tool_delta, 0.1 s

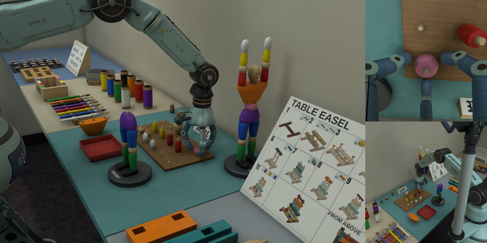R 68 559 1078, -1 100 -1, -8 0 100, 48, tips 0 -33 146, 27 16 146, -28 16 146. Base. Camera 593, 1 40 92, 100 -2 0

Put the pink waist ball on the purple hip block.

R500500505500500500493t500504500i496498500m504498500 B500500500
